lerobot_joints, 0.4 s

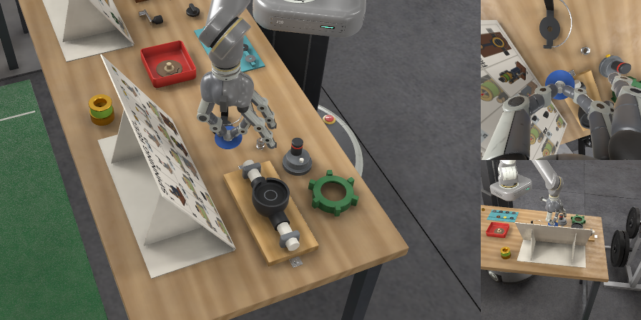R joints 29 24 19 105 -23 62 -116, 567 -109 128, -1 5 -100, -3 100 5, 7, tips 0 -17 175, 30 95 176, 0 13 177, -30 99 175. Torso joints 720. Camera 1629 29 1272, -65 -7 -76, -14 99 3
{"j1.pos": 28.9, "j2.pos": 24.4, "j3.pos": 18.9, "j4.pos": 104.6, "j5.pos": -23.3, "j6.pos": 62.5, "j7.pos": -116.0, "grip.pos": 4, "thumb_x.pos": 0.0, "thumb_y.pos": -17.4, "thumb_z.pos": 175.2, "index_x.pos": 30.3, "index_y.pos": 94.9, "index_z.pos": 176.0, "middle_x.pos": 0.0, "middle_y.pos": 12.5, "middle_z.pos": 177.4, "ring_x.pos": -30.3, "ring_y.pos": 99.3, "ring_z.pos": 174.9, "t1.pos": 720.3}

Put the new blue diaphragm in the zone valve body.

{"j1.pos": 21.2, "j2.pos": 32.5, "j3.pos": 21.7, "j4.pos": 91.1, "j5.pos": -29.3, "j6.pos": 69.7, "j7.pos": -119.0, "grip.pos": 0, "thumb_x.pos": 0.0, "thumb_y.pos": -7.3, "thumb_z.pos": 171.5, "index_x.pos": 30.3, "index_y.pos": 94.5, "index_z.pos": 176.2, "middle_x.pos": 0.0, "middle_y.pos": -2.6, "middle_z.pos": 170.3, "ring_x.pos": -30.3, "ring_y.pos": 99.1, "ring_z.pos": 175.0, "t1.pos": 720.3}
